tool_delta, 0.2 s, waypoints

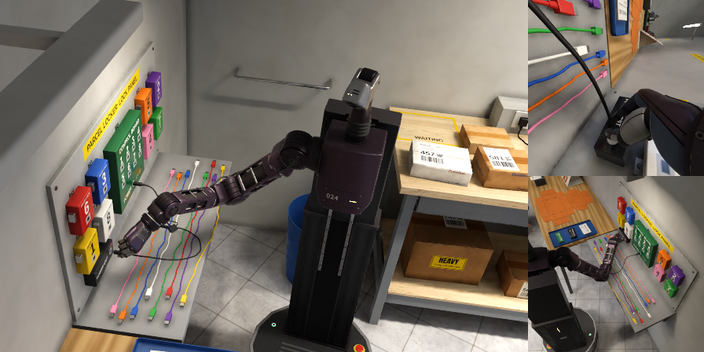R -341 1207 1203, -73 68 8, -10 0 -99, 2, tips 12 29 104, 14 49 106, 5 38 53, -8 36 47, -18 35 43. Base. Camera 2152, 5 59 80, 100 -8 0

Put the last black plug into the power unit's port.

R497500502500500500498t502512496i502488496m500500500r500499500l501499501 B500500500
